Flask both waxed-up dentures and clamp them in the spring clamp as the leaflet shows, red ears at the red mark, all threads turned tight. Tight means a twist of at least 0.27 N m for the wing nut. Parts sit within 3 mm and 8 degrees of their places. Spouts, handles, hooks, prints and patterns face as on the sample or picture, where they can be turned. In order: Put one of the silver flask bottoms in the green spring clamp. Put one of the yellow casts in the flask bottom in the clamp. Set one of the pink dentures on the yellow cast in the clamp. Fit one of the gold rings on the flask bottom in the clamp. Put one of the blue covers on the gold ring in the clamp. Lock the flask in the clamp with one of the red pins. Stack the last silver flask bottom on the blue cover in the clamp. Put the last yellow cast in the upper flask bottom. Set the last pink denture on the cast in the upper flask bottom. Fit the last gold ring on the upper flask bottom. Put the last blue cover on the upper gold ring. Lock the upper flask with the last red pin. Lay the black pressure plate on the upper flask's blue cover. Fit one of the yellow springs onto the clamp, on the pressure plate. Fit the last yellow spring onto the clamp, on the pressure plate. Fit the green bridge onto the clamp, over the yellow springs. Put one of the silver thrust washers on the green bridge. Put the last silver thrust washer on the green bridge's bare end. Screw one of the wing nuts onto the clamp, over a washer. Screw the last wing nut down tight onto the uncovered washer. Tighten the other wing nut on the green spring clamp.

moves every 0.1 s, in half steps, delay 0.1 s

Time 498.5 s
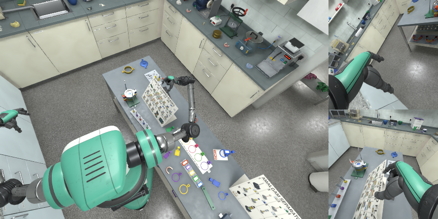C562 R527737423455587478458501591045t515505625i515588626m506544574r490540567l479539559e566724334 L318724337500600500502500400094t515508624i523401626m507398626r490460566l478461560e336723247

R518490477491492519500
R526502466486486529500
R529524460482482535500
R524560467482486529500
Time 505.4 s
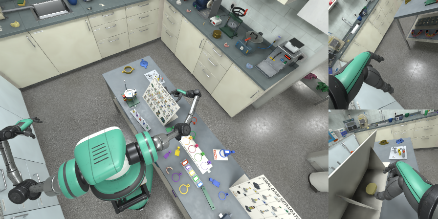C562 R547777423435566461449501586046t515505624i515588626m506544574r490540566l479539560e562752345 L318754337500600500502500400094t515508624i523401626m507398626r490460566l478461560e333755248

R500500500e520450493
Re514460497
hold
hold
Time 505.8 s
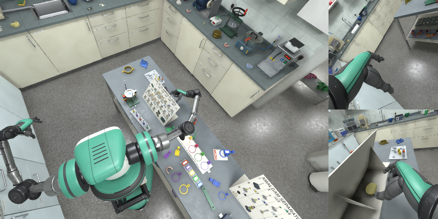C562 R547777423435565461449501586046t515505624i515588626m506544574r490540566l479539560e565744344 L318754337500600500502500400094t515508624i523401626m507398626r490460566l478461560e333755248

hold
hold
R488516493500498500500
R477532484
R469546478
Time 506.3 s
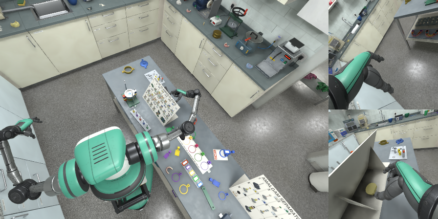C562 R545779422435565461449501586046t515505624i515588626m506544574r490540566l479539560e565746342 L318754337500600500502500400094t515508624i523401626m507398626r490460566l478461560e333755248

R467548476500498502500
R467548476
R467546478
R475538482500498500500
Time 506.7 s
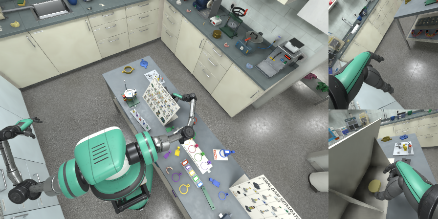C562 R539788418435565460448501585046t515505624i515588626m506544574r490540566l479539560e566753337 L318754337500600500502500400094t515508624i523401626m507398626r490460566l478461560e333755248

R483526487
R490512493
hold
hold
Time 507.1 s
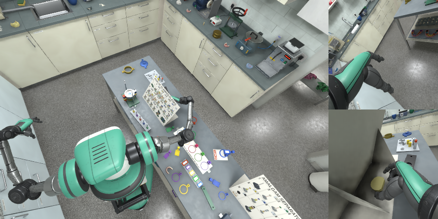C562 R535794415436565460447501585046t515505624i515588626m506544574r490540566l479539560e566757334 L318754337500600500502500400094t515508624i523401626m507398626r490460566l478461560e333755248

hold
R496506496
R490514493
R487520491e503504490
R487518489
